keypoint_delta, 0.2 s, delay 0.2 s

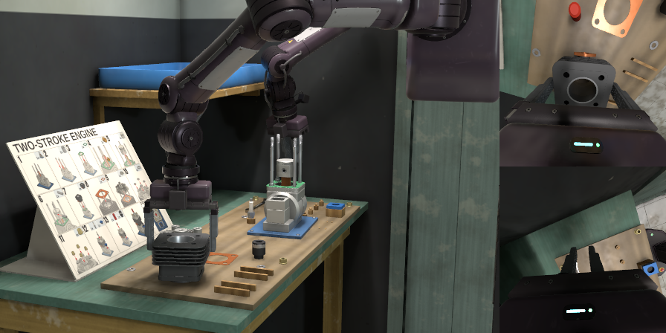R 123 340 2082, 19 95 23, 78 0 -62, 22. L -129 395 1382, 0 100 0, 100 0 -7, 109. Base. Camera 475, 0 17 98, 100 0 0

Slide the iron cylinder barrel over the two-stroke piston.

R500500500500500500500500500 L500500500479500502520500499 B500500500
